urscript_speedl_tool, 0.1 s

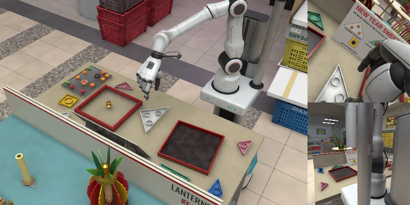R 15 1153 1401, 1 100 0, -53 1 -85, 49, tips 22 18 177, 21 115 178, 9 62 106, -14 57 94, -30 55 85. Base. Camera 1348, 2 66 75, 100 -2 0

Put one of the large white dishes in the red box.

speedl(in_tool([0.003, 0.000, 0.005, 0.00, 0.00, 0.00]), a=5)
rq_move(168)
set_thumb([0.000, 0.000, 0.000])
set_index([0.000, 0.000, 0.000])
set_middle([0.000, 0.000, 0.000])
set_ring([0.000, 0.000, 0.000])
set_little([0.000, 0.000, 0.000])
set_base([0.000, 0.000, 0.00])
